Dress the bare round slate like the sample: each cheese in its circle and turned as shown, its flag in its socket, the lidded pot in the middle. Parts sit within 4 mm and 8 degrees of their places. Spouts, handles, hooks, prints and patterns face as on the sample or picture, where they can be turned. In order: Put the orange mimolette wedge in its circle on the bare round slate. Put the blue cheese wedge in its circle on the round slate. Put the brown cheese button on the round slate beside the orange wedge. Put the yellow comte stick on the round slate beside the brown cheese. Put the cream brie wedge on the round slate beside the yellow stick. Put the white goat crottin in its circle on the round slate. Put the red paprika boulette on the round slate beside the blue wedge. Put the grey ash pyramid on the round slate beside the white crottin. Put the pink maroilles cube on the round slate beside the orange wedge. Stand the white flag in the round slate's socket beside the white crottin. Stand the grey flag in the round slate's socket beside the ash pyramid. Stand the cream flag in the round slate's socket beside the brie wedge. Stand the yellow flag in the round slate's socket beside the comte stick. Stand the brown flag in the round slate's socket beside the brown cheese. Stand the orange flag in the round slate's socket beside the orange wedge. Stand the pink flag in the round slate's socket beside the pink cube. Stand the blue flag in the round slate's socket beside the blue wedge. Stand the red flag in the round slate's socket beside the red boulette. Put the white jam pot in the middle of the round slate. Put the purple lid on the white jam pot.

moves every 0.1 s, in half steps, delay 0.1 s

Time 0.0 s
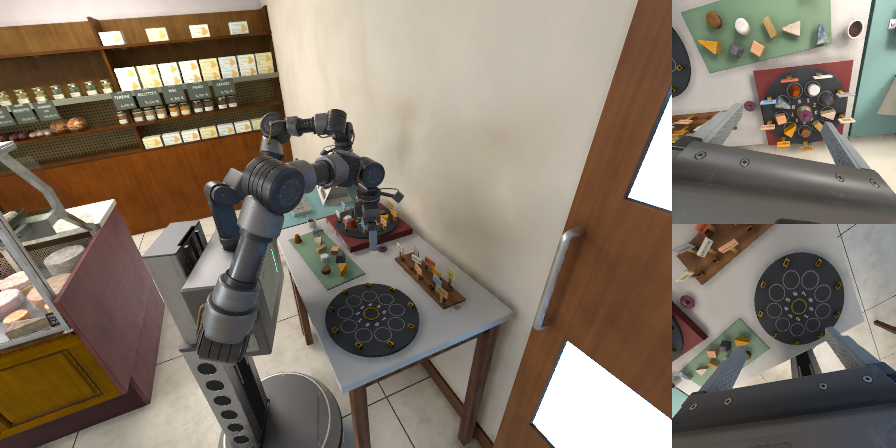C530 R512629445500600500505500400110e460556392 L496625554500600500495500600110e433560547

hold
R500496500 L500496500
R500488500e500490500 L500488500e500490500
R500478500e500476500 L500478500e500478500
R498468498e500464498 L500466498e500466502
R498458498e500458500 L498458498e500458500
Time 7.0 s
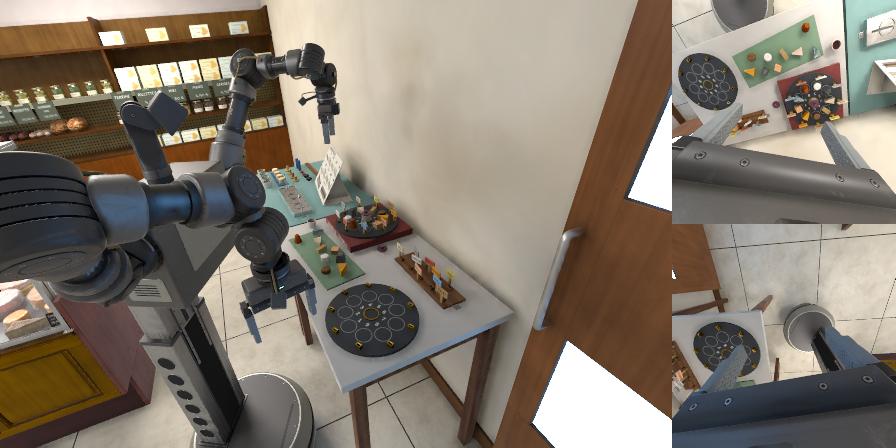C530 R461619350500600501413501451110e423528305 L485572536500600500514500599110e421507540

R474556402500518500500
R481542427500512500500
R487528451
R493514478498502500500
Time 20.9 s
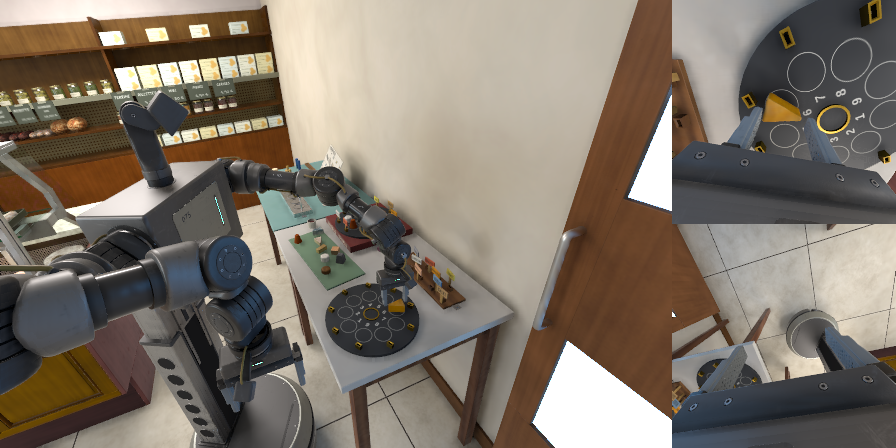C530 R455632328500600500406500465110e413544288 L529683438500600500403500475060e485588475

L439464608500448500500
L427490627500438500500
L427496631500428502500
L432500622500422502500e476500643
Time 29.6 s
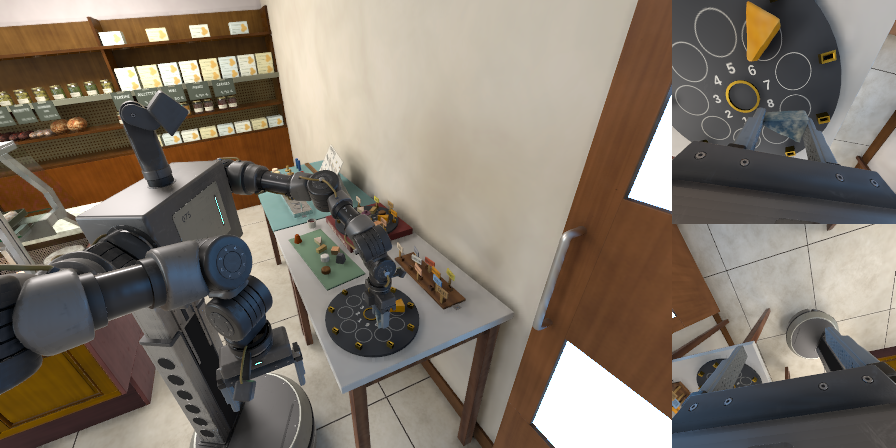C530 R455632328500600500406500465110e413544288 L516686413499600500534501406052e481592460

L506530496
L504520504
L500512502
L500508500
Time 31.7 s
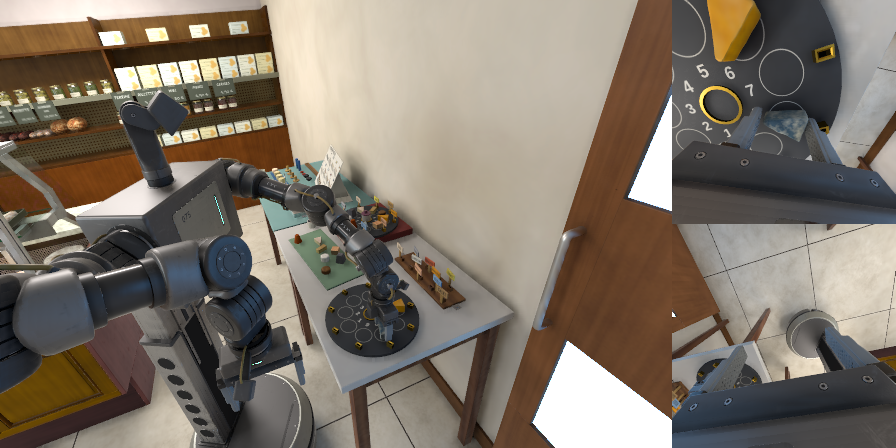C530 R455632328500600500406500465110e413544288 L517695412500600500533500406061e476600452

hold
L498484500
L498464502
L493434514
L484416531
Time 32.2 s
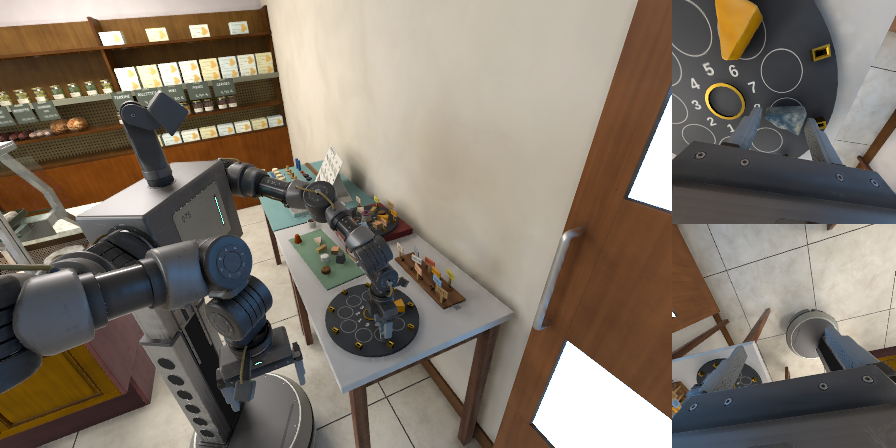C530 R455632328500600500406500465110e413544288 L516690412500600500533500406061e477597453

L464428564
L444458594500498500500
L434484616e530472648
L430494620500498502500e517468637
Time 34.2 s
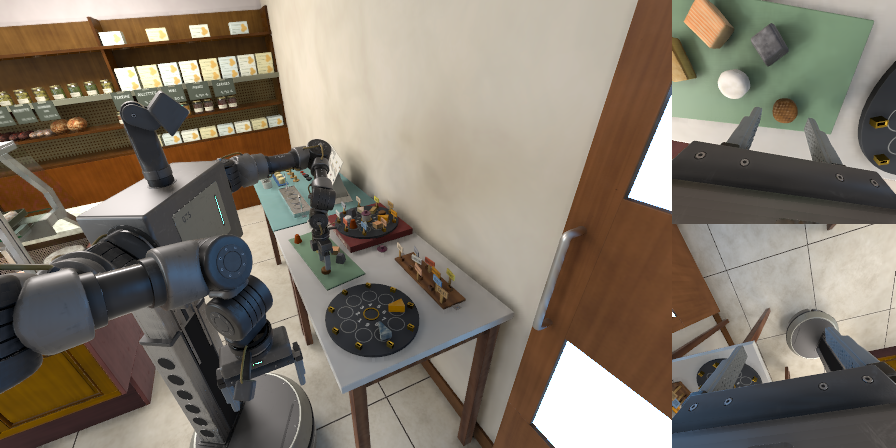C530 R455632328500600500406500465110e413544288 L468688494500600500539500408061e469590548

hold
hold
hold
L502506498500500500493
L504512498
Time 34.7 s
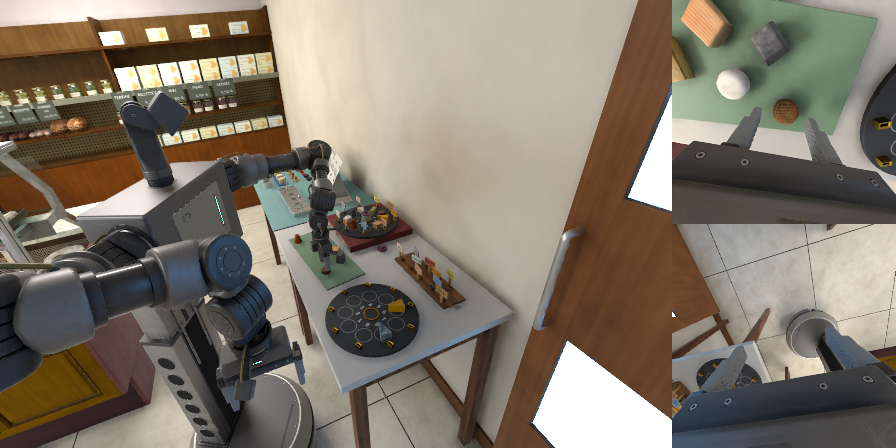C530 R455632328500600500406500465110e413544288 L468689494500600500539500408061e470591548

L504526500
L502534500
L500532500500498500500
L500522500
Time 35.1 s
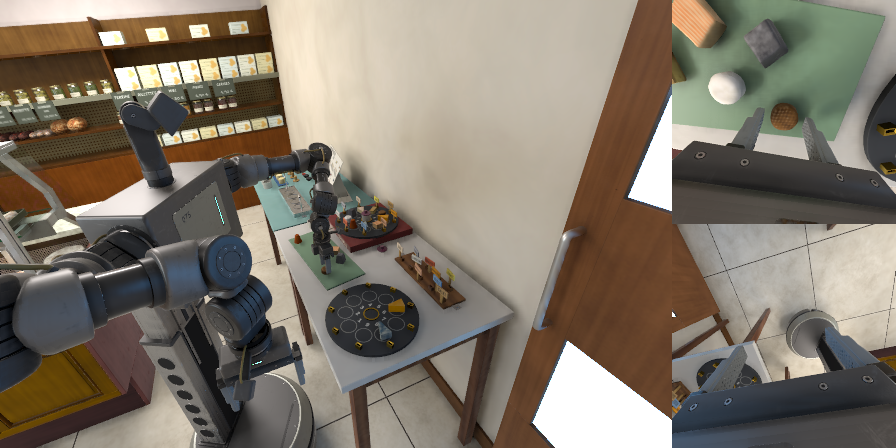C530 R455632328500600500406500465110e413544288 L469693494500600500539500408054e470594547

hold
hold
hold
L500500500500500500497
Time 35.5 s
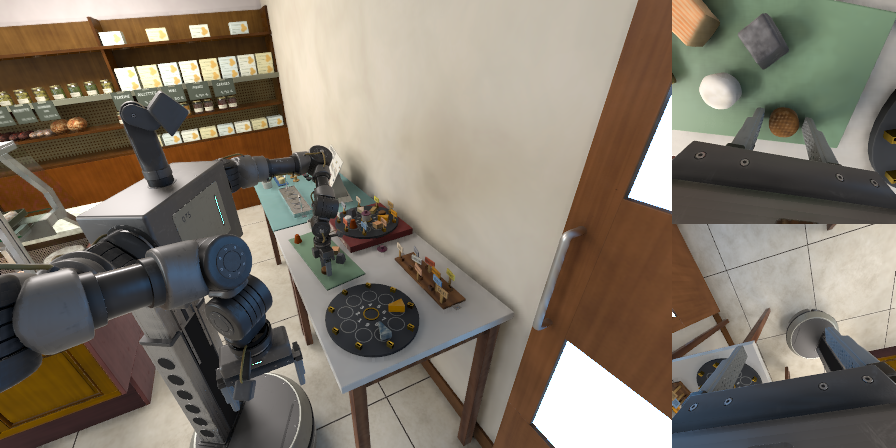C530 R455632328500600500406500465110e413544288 L469696494500600500540500408054e470596547

L500500500500500500496
hold
L498500500500500500497
hold
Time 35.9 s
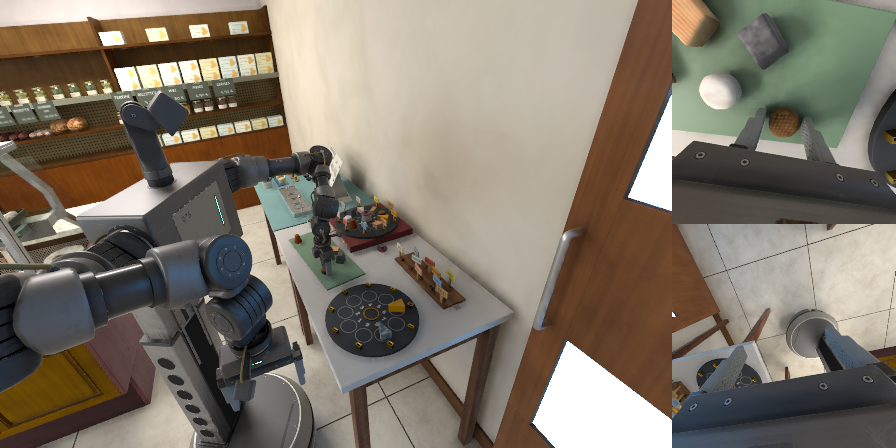C530 R455632328500600500406500465110e413544288 L469696494500600500540500408046e470596547

L500500500500500500497
hold
L500500500500500500497
hold
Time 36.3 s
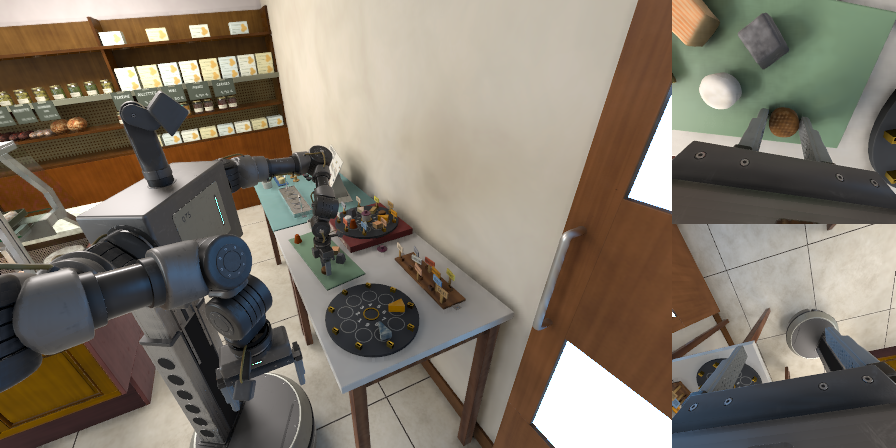C530 R455632328500600500406500465110e413544288 L469696494500600500540500408040e470596547

L500500500500500500497
hold
hold
L500500500500500500497
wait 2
L500482500
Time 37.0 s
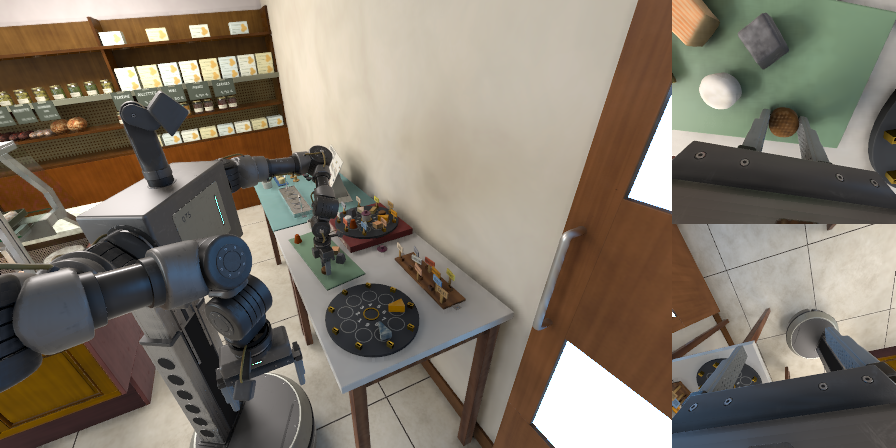C530 R455632328500600500406500465110e413544288 L469696494500600500540500408038e470596547

L506464494
L536450472
L568450444e538460448
L595462422e549462421
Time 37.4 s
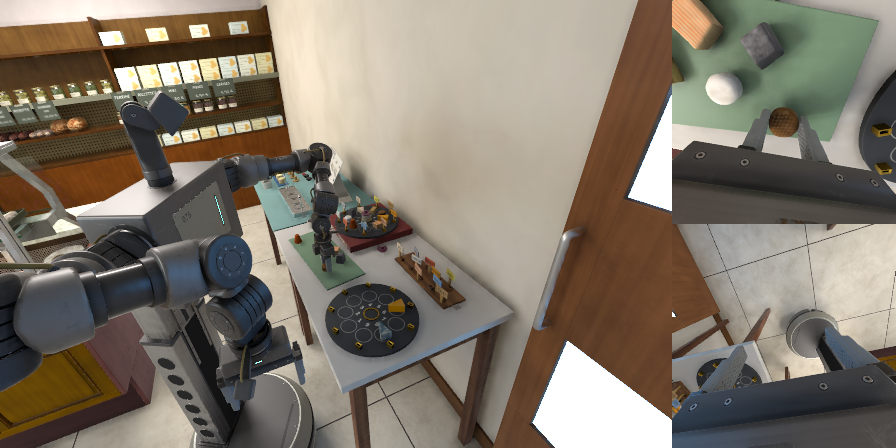C530 R455632328500600500406500465110e413544288 L471690492500600500540500408038e471593545

L610480411
L614492407
L614496407
L614498409
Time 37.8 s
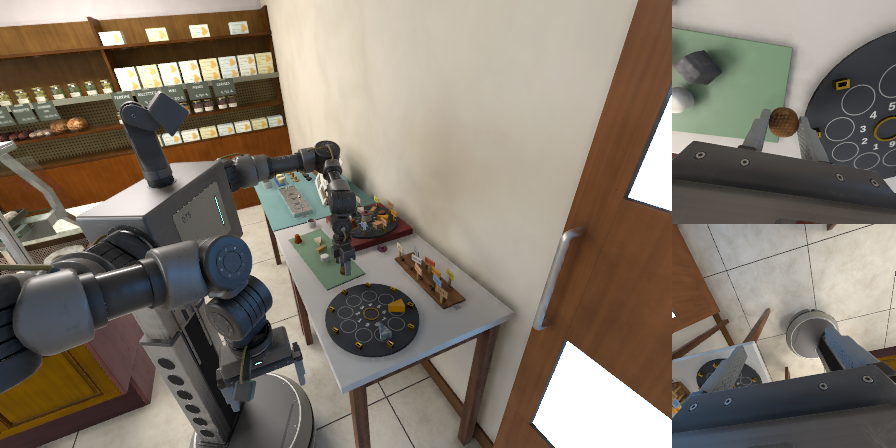C530 R455632328500600500406500465110e413544288 L492685475500600500539500408038e481588528

L612502409
L608508411
L602516419
L574524443
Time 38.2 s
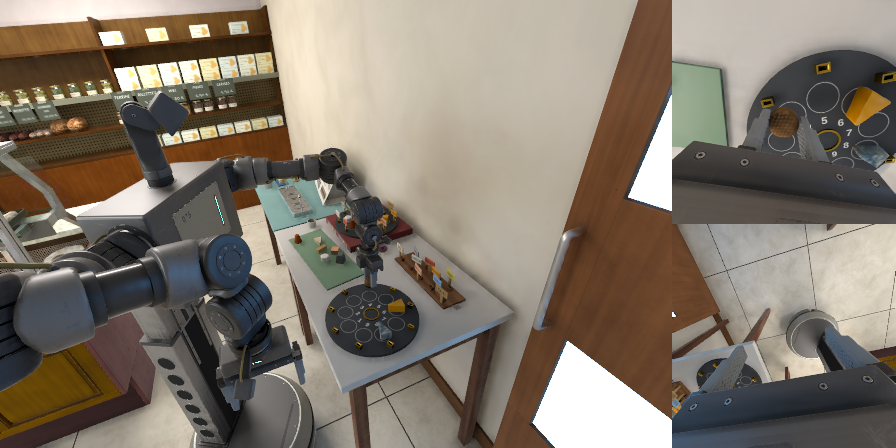C530 R455632328500600500406500465110e413544288 L514686457499600500540500408038e486589504

L542528469
L517526491
L504520500
L500514502
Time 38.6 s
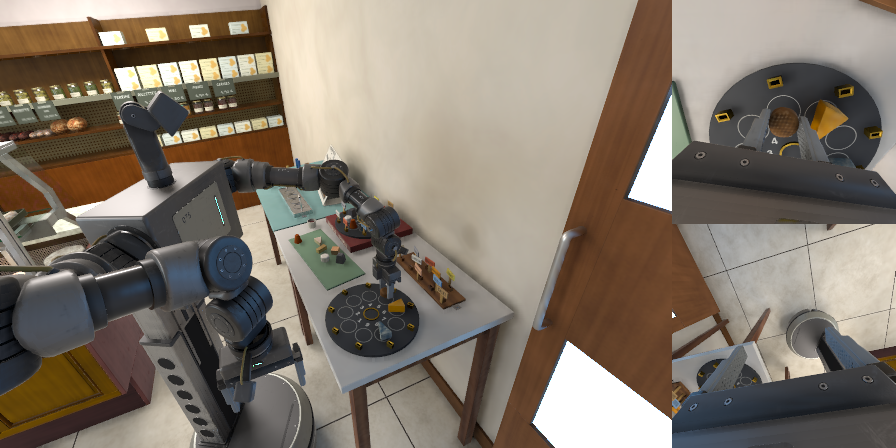C530 R455632328500600500406500465110e413544288 L525690449499600500540501408038e487594488

L500508500
hold
hold
hold
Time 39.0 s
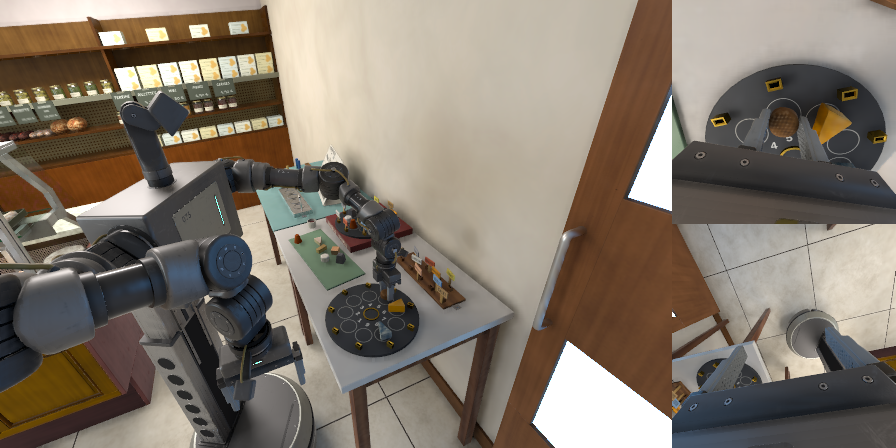C530 R455632328500600500406500465110e413544288 L525692449500600500539500408038e486595488

hold
hold
L500506502
L498512502
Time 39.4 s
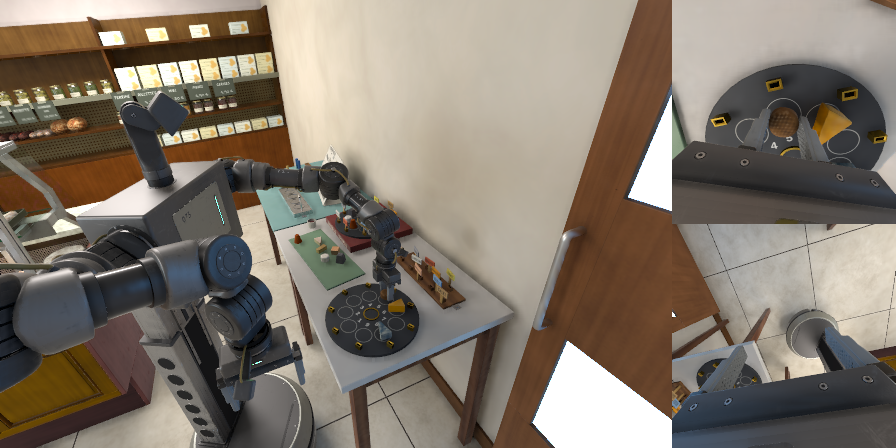C530 R455632328500600500406500465110e413544288 L525692449500600500540500408038e486595488

L498516502
L498514502
hold
L500504500
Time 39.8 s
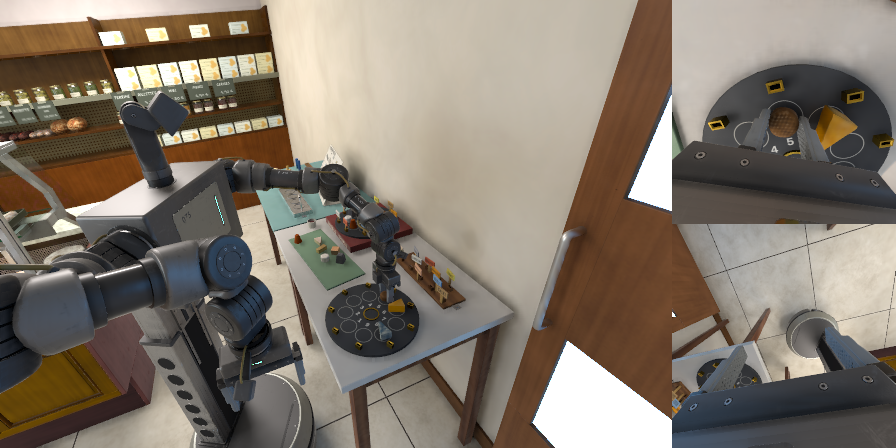C530 R455632328500600500406500465110e413544288 L524695449500600500540500408038e486597488

hold
hold
hold
L500502500500500500509
hold
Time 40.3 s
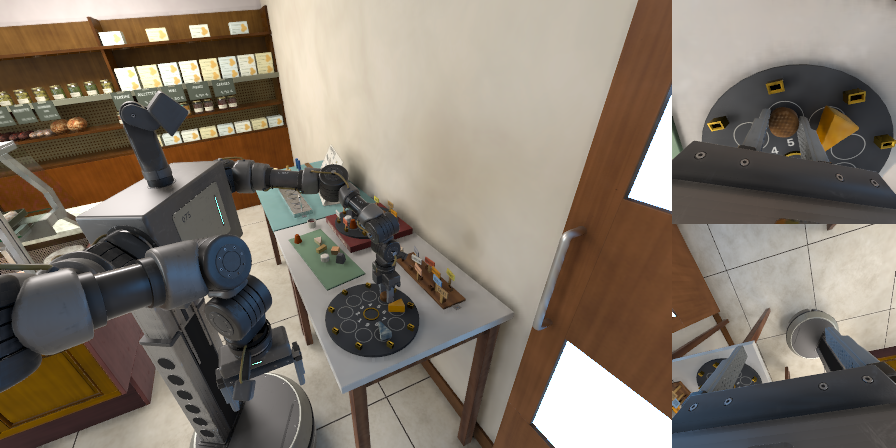C530 R455632328500600500406500465110e413544288 L524695449500600500540500408038e486597488

hold
hold
hold
hold
L500482500
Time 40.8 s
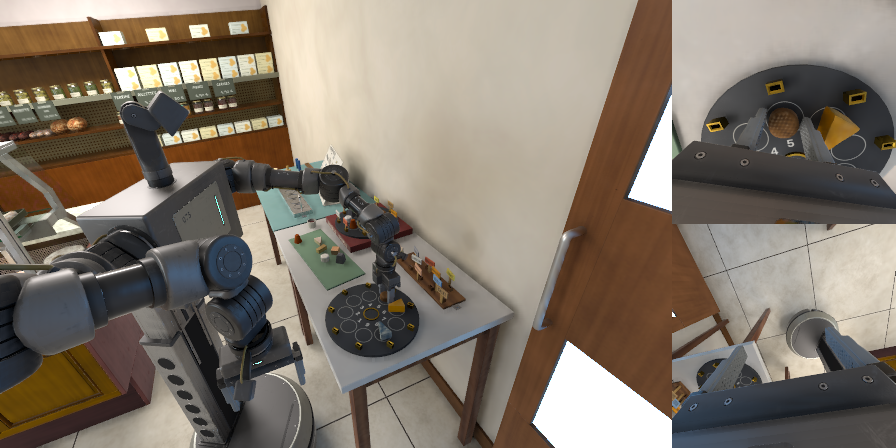C530 R455632328500600500406500465110e413544288 L524696449500600500540500408047e486598488

L498464504e503466514
L482442523
L463434550500496500500
L440450582498492500500
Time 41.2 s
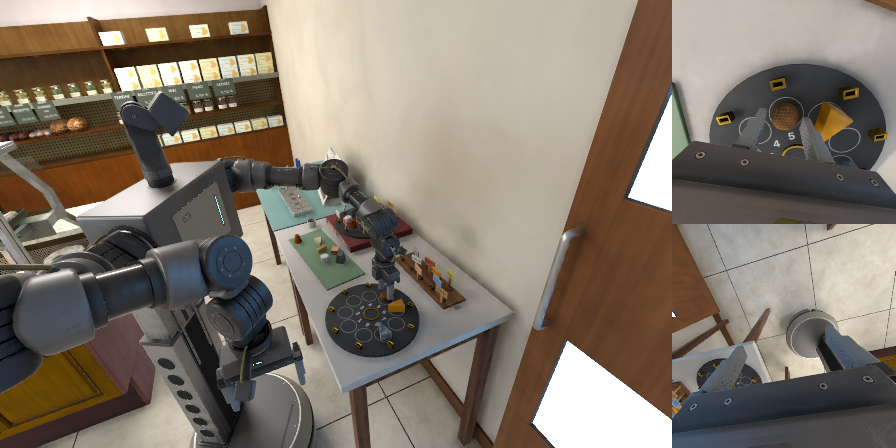C530 R455632328500600500406500465110e413544288 L523689451500600500540500408047e487592491

L425478603498490502500
L416496617500488502500
L416500617500486502500
L414500615500482500500
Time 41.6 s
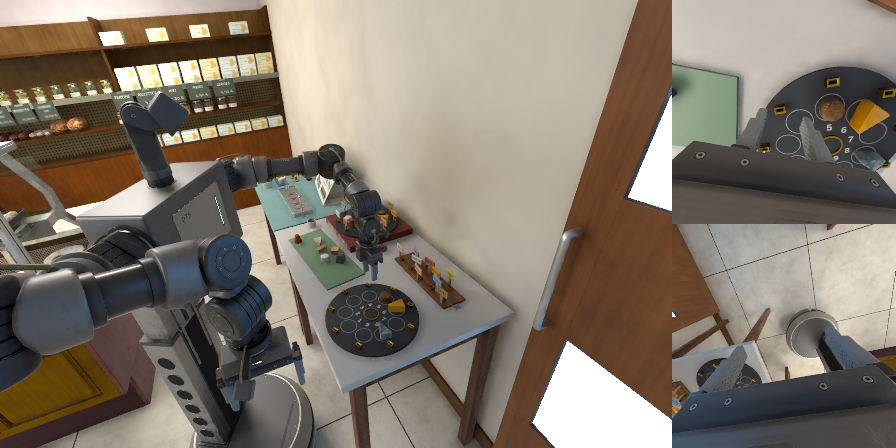C530 R455632328500600500406500465110e413544288 L510683469500600500545499411047e484587517

Re500498500 L414500613500480502500e446494623
L412500614500480502500
L414500615500480502500
L414500615502480500500
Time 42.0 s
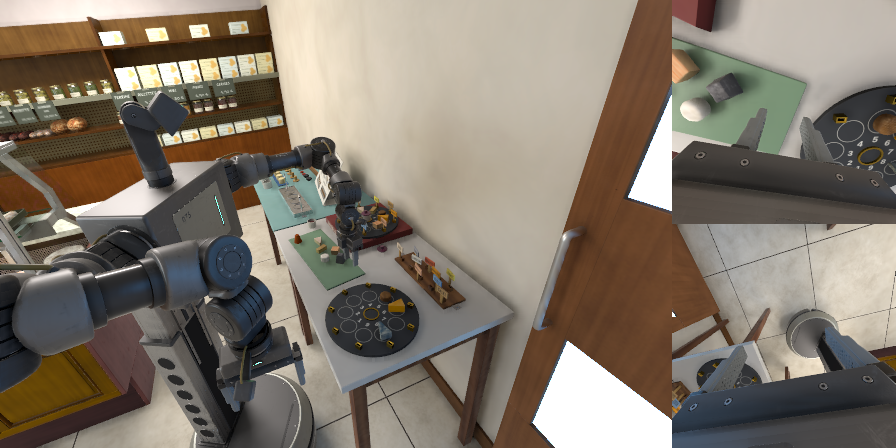C530 R455632328500600500406500465110e413544288 L493683492500600499556499417047e473586542

L416500615502482500500
L416500615500484502500
L416500613500488502500
L421506607500490500500
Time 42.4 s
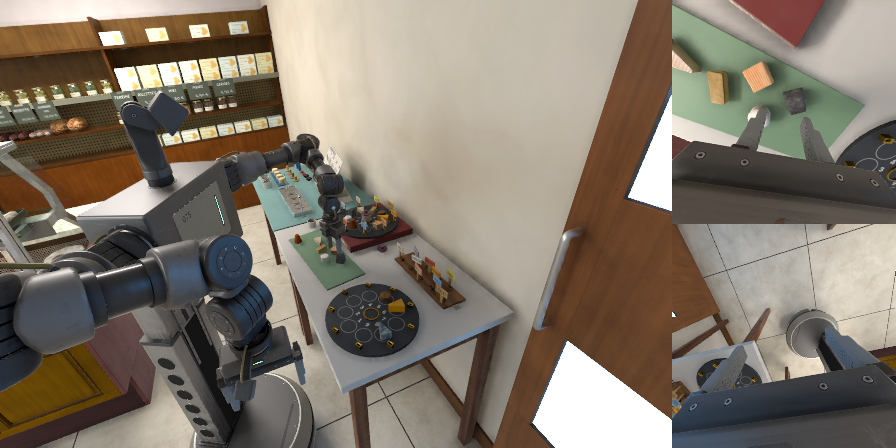C530 R455632328500600500406500465110e413544288 L477683515500600500566500425047e454587565

L428514595500492500500
L452526565
L476532532
L493528510
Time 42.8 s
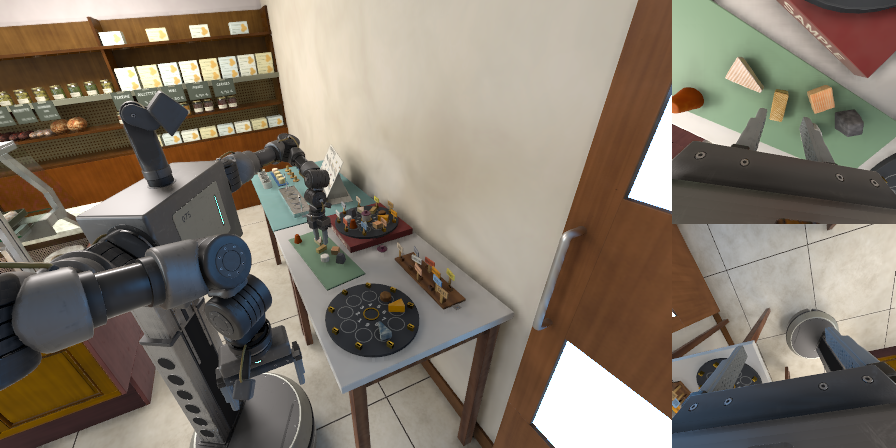C530 R455632328500600500406500465110e413544288 L463685533500600499570499429047e433588579

L500520500
L502512498
L500506500
hold
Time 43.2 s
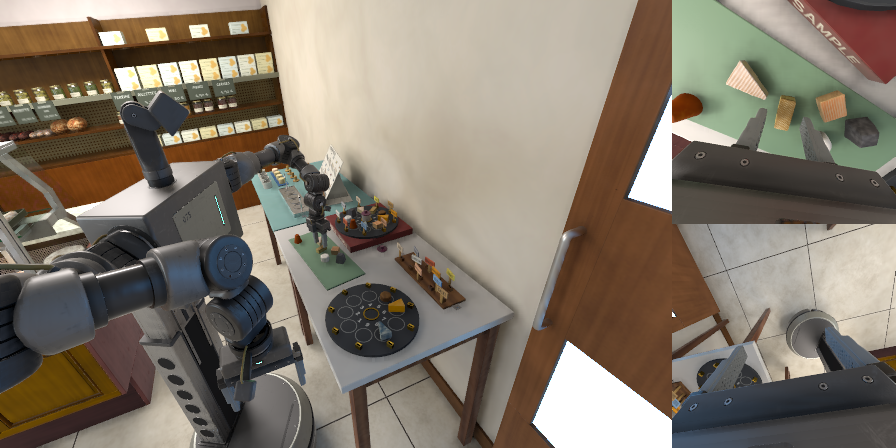C530 R455632328500600500406500465110e413543288 L462690534500600500570500429047e433590579

hold
hold
hold
L498512496500498500490e510498495
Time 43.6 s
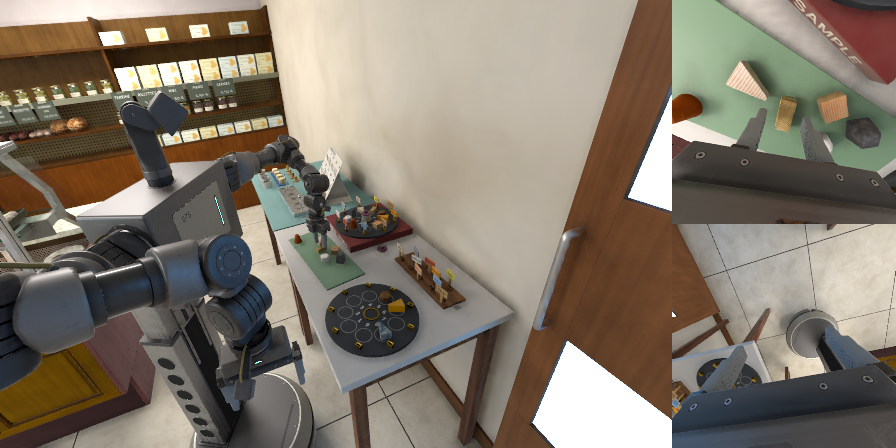C530 R455632328500600500406500465110e413543288 L462690534500600500570500429047e433590579

L498522494
L498524496
L500522498
L500520500
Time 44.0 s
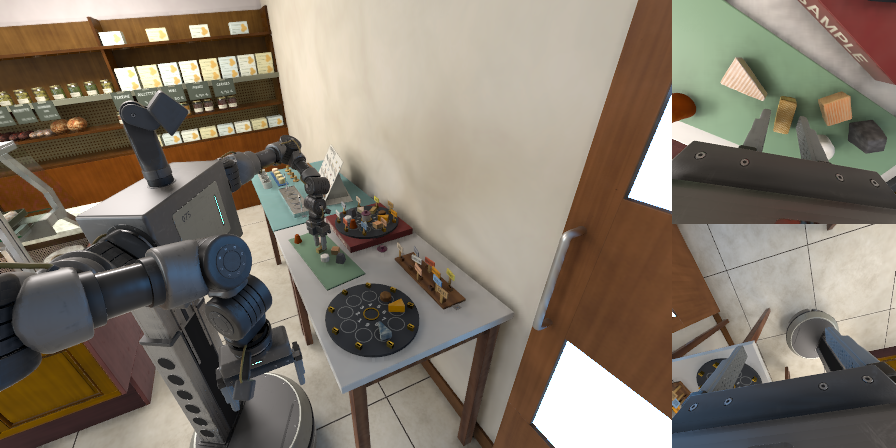C530 R455632328500600500406500465110e413543288 L462693534500600500571500429037e435590577

L500518500
hold
L500504500502500500500
L500500500
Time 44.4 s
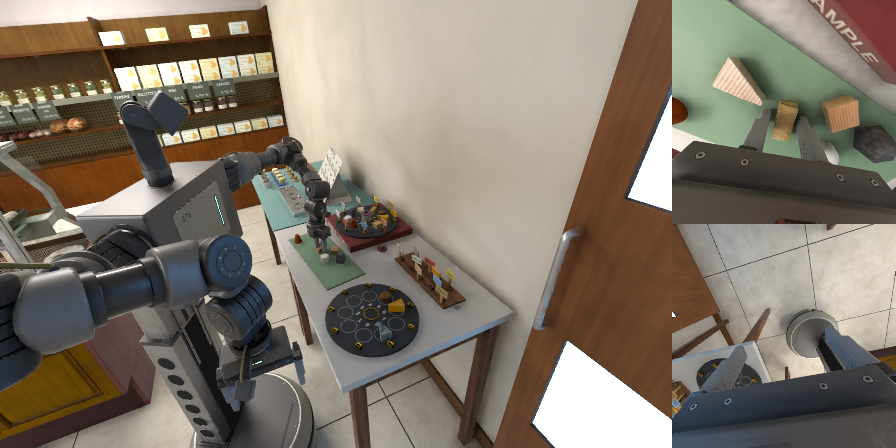C530 R455632328500600500406500465110e413543288 L462697534500600500571500430037e436592577

hold
hold
L500500500500500500497
L500500500500500500496
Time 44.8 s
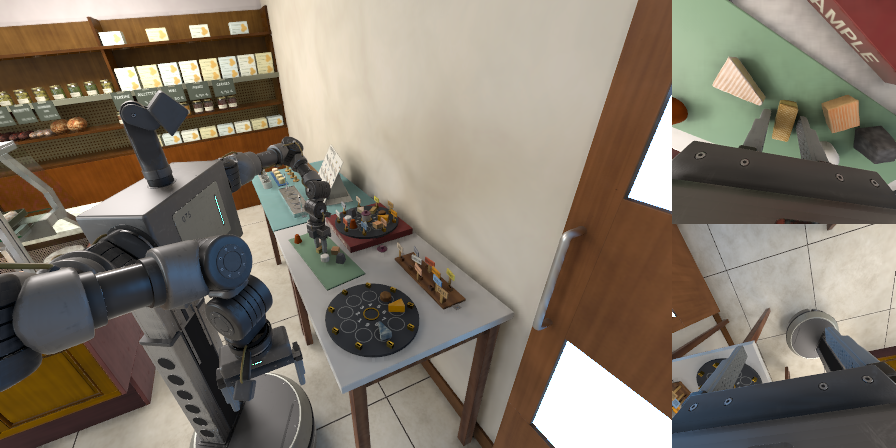C530 R455632328500600500406500465110e413543288 L462697533500600500571500430037e436592577

hold
L500500500500500500497
hold
L498498500500500500497
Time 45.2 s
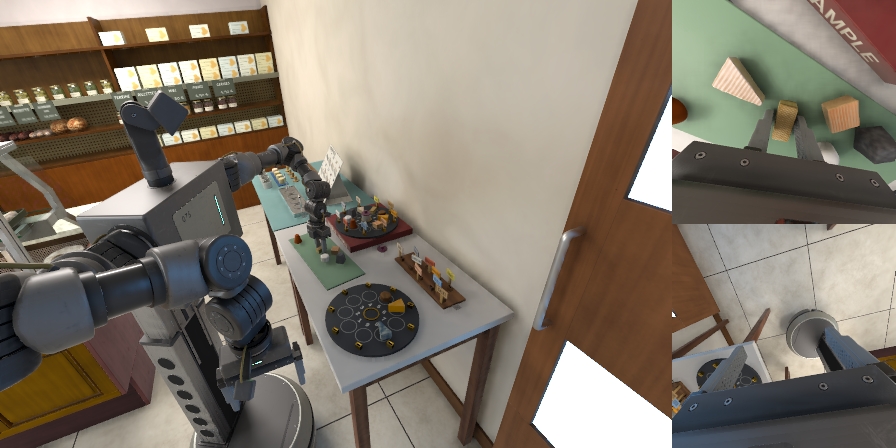C530 R455632328500600500406500465110e413543288 L462697533500600500571500430030e437592577

hold
L500500500500500500497
hold
L500500500500500500497
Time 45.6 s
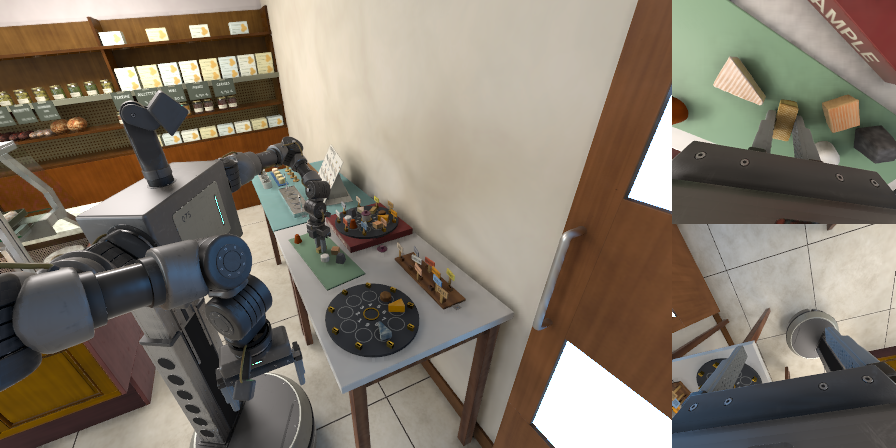C530 R455632328500600500406500465110e413543288 L462697533500600500571500430024e437592577

hold
hold
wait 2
L500482500
L504464496
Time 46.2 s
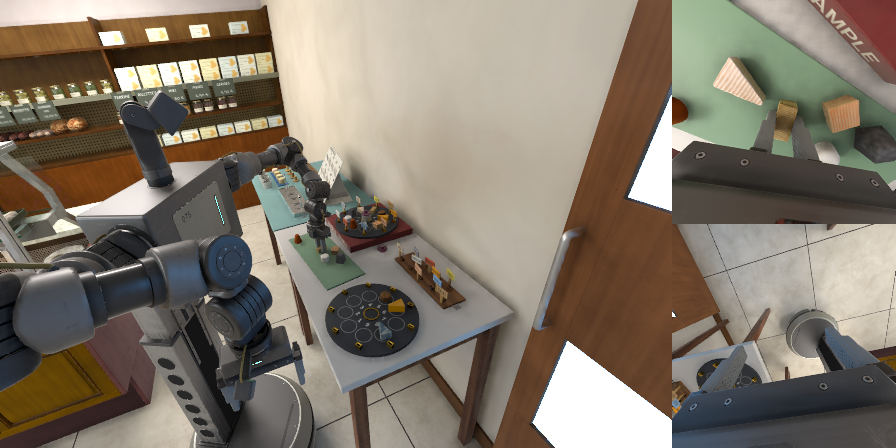C530 R455632328500600500406500465110e413543288 L462697534500600500571500430022e436592577

L518440471500494500500
L534430442500490500500
L554442411500482500500
L567468390500476502500e613484423
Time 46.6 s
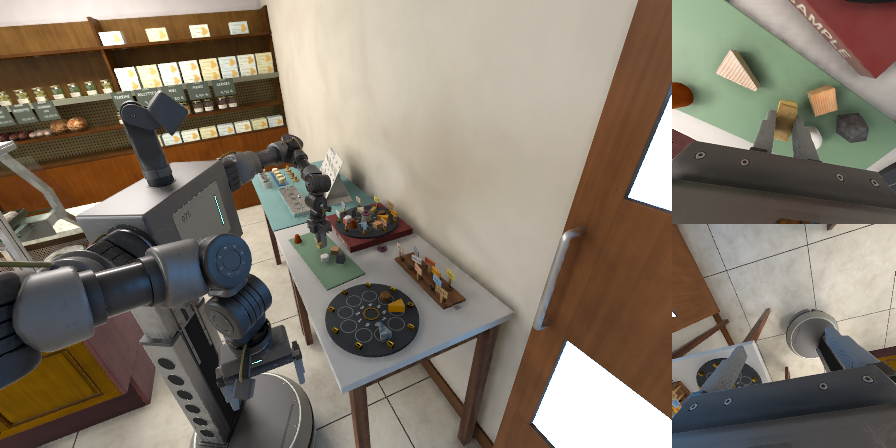C530 R455632328500600500406500465110e413543288 L465687528500600500573500432022e439589575

L576486377500468502500e625490400
L576496377500464500500e616494389
L576498377500458500500e602498386
L574500377500454500500e588502384
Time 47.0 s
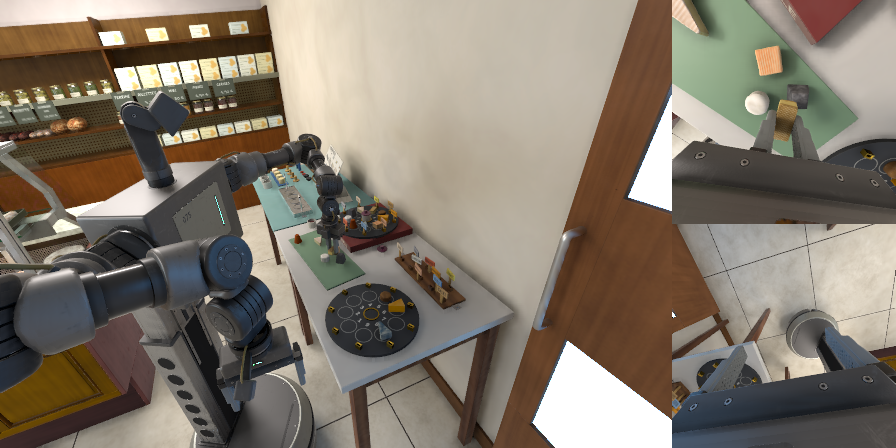C530 R456632328500600500406500465110e413544288 L481682503500600500587500451022e467586551

L574500377500452500500e578506379
L574500377500454498500
L574502377500460498500
L574504379498468498500
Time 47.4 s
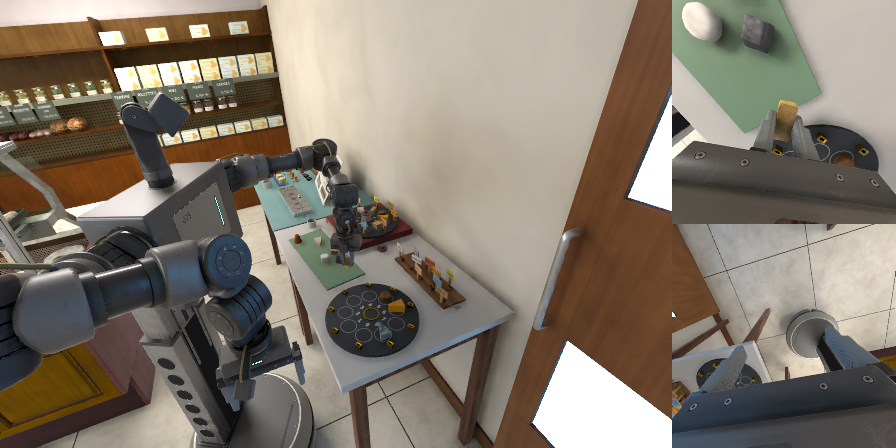C530 R455632328500600500406500465110e413544288 L494683481499600500597501477022e478587533

L570518386498474500500
L561532402500480500500
L540540435
L520540469500496498500
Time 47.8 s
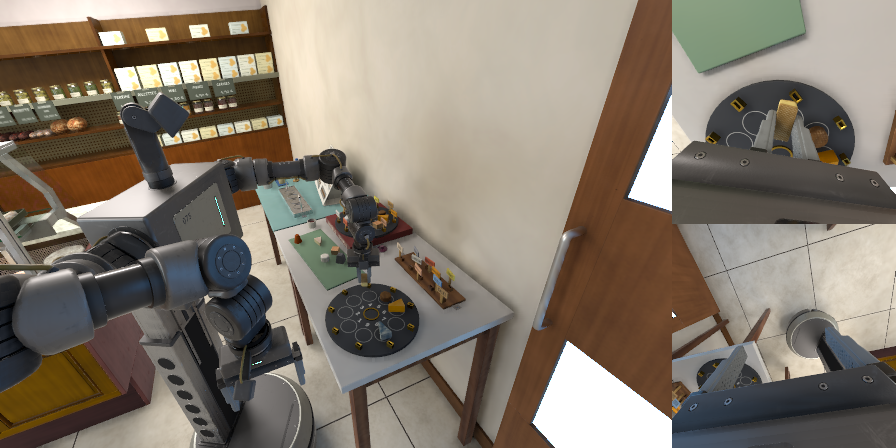C530 R455632328500600500406500465110e413544288 L507686458499600500600501497022e486592509

L506532494
L500522502
L500512504
L500508502
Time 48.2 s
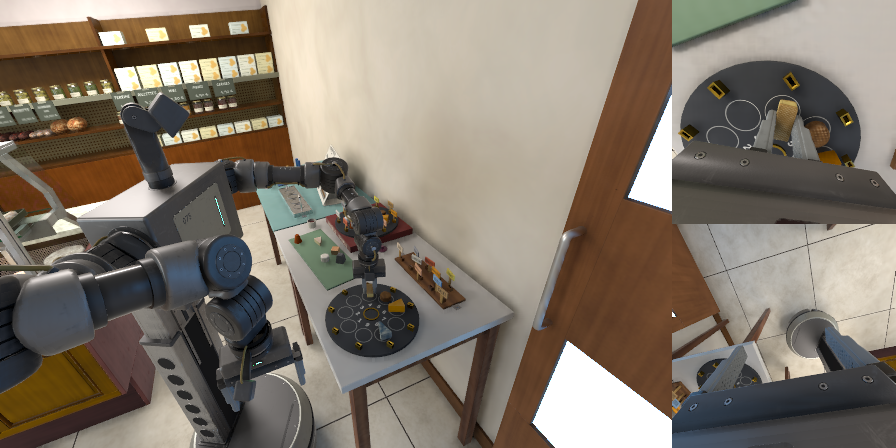C530 R455632328500600500406500465110e413544288 L510692454500600500600500499022e486596503

hold
hold
hold
hold
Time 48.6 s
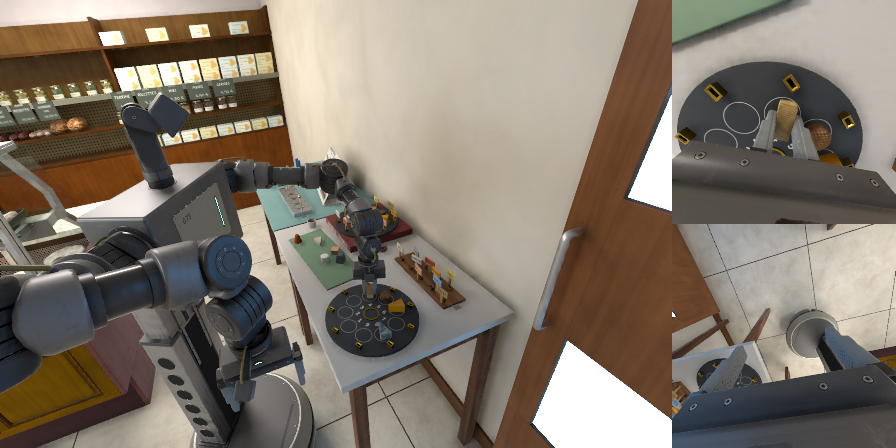C530 R455632328500600500406500465110e413544288 L510693454500600500600500499022e486597503

hold
L498504500
L496508500
L494512502
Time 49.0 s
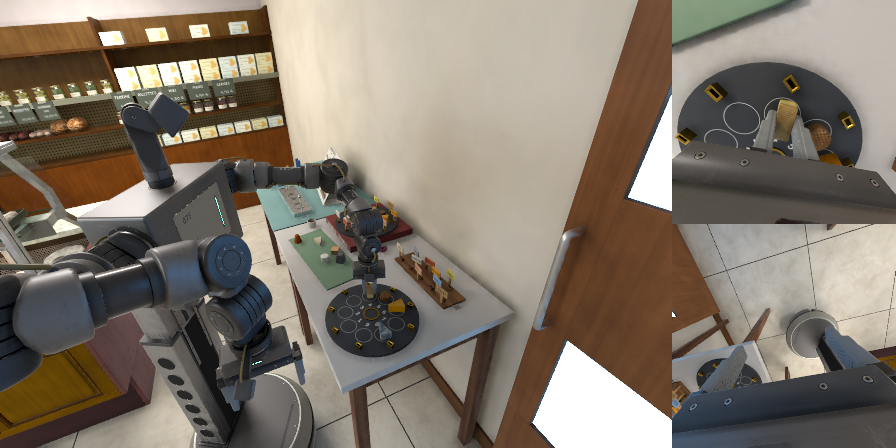C530 R455632328500600500406500465110e413544288 L510693454500600500600500498022e486597503

L496512502e498502500
Le500498496
L500504500
hold
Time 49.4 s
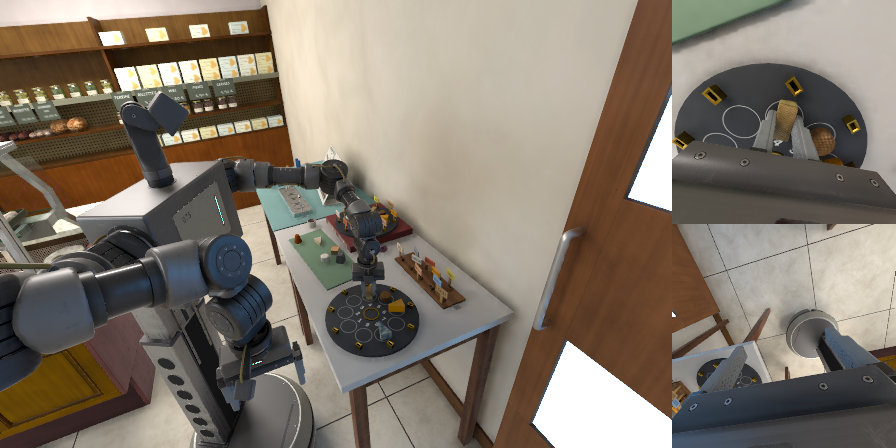C530 R455632328500600500406500465110e413543288 L509695455500600500600500498022e486598503

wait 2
L500498500500500500508
hold
L500500500
hold
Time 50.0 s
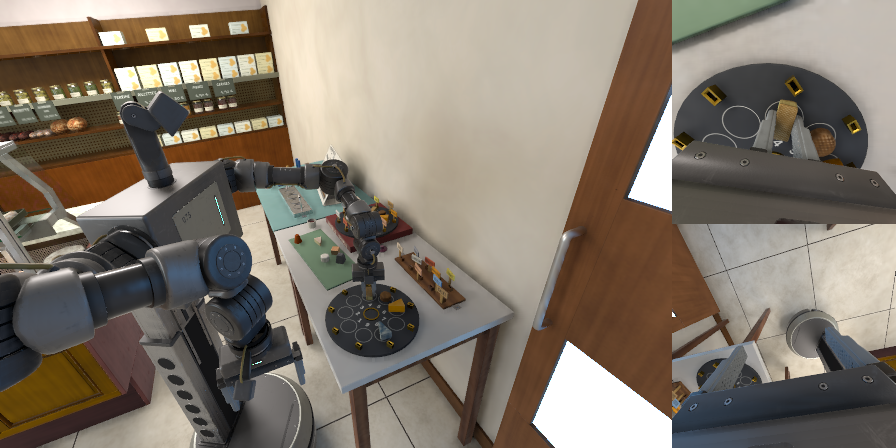C530 R455632328500600500406500465110e413544288 L509696455500600500600500498022e486598502

hold
hold
hold
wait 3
L500484500500500500520
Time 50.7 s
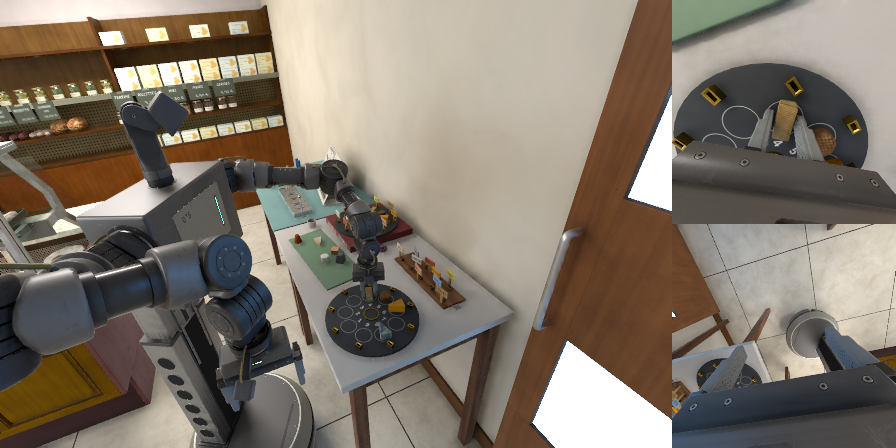C530 R455632328500600500406500465110e413544288 L509696455500600500600500498030e486598502

L496466506
L482450535500506500500
L463448570500514500500
L445460601500524500500
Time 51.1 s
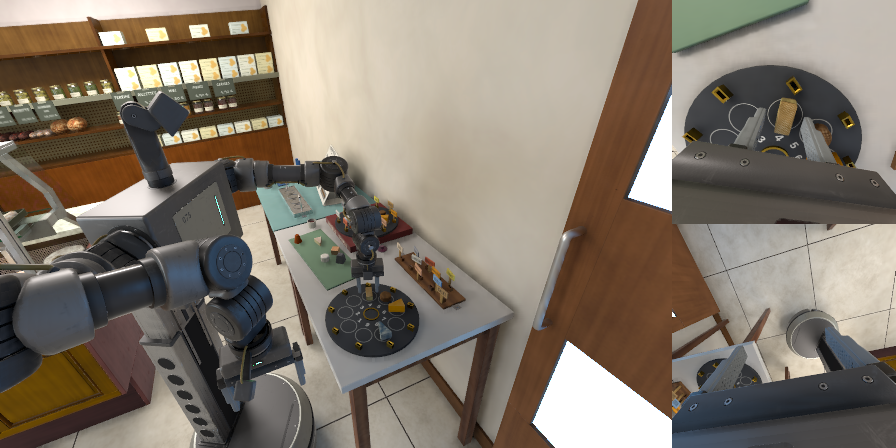C530 R455632328500600500406500465110e413544288 L508690456500600500600500497050e486594506

L436476616500532500500
L432488622500540500500e458478621
L432494622500548502500e446482623
L432496620500556502500e438486616
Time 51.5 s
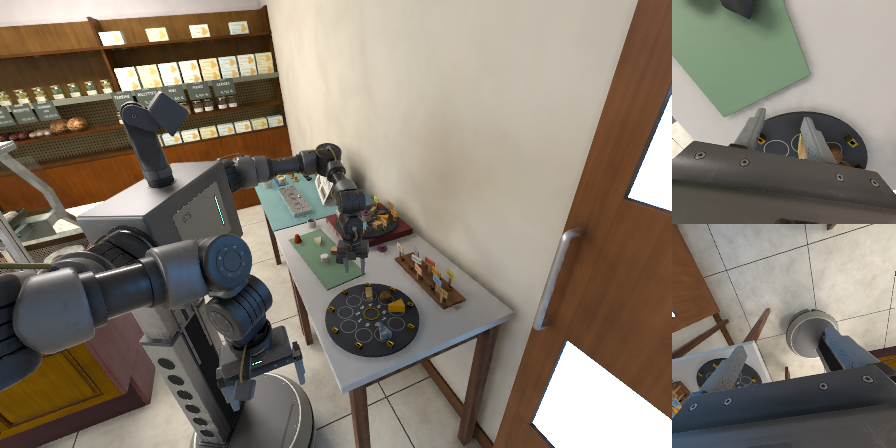C530 R455632328500600500406500465110e413544288 L497684478501600500597499477050e480589530

L432496622500564502500e428484615
L432496624500568500500
L432496624500568500500
L434494622500564500500
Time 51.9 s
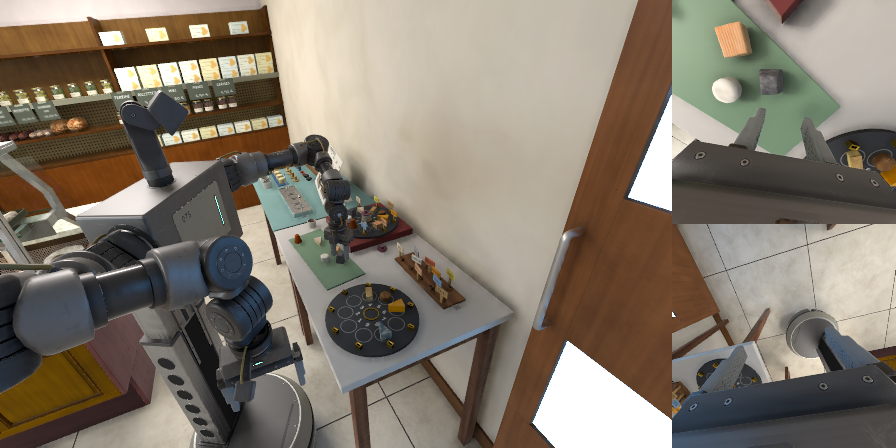C530 R455632328500600500406500465110e413544288 L483684502500600500579500439050e465586553

L432496622502560502500
L432496622502552500500
L432498622500544500500
L434506616500534500500
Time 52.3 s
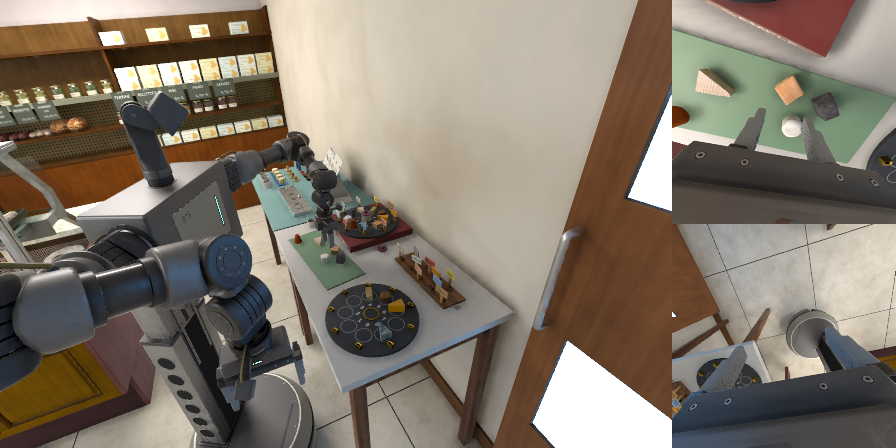C530 R455632328500600500406500465110e413544288 L470682527500600500548500412050e443586573

L441514604500526500500
L459524571502516500500
L477528539502508500500
L495524516
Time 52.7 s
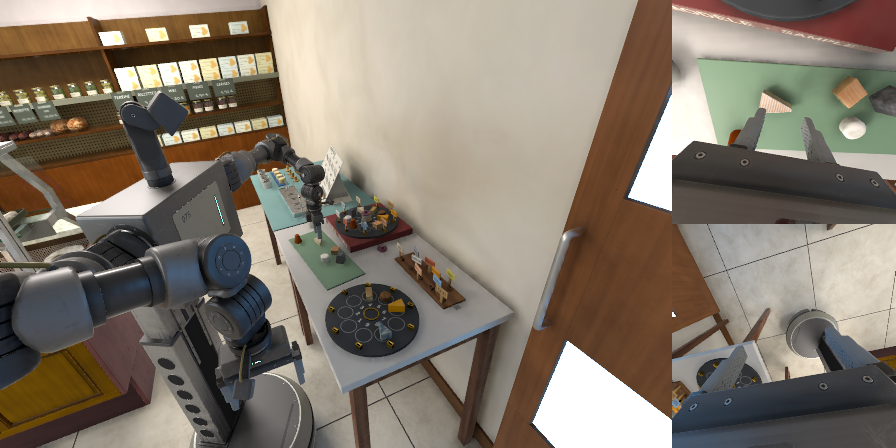C530 R455632328500600500406500465110e413544288 L458685547500600500531499405050e419588584

L500518504500502500500
L502510500
L500506500500500500500
hold
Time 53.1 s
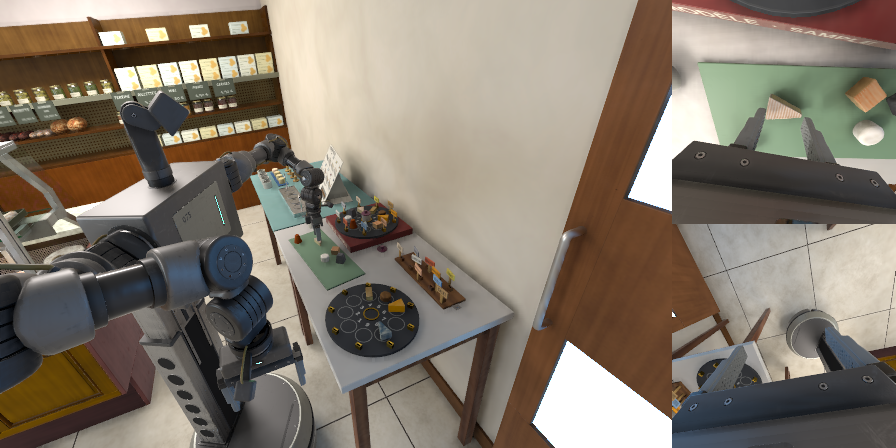C530 R455632328500600500406500465110e413544288 L458689549500600500529500404050e418588584

hold
hold
L500500498500500500516
hold
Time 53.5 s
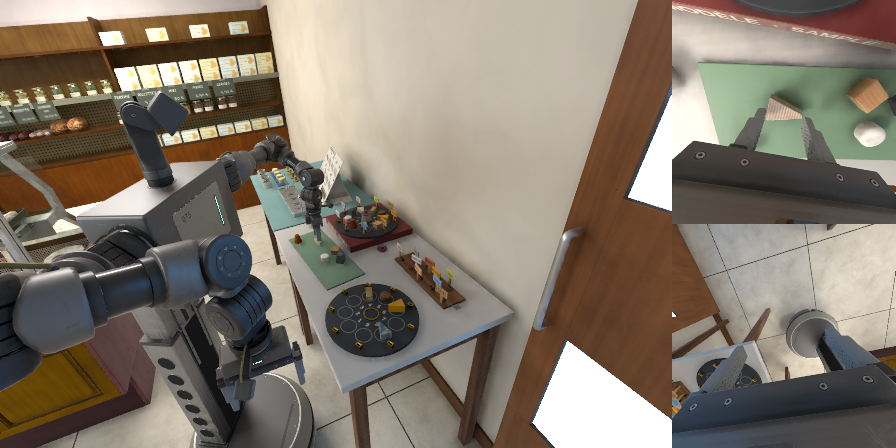C530 R455632328500600500406500465110e413543288 L458689549500600500529500404050e419588584

hold
hold
hold
hold
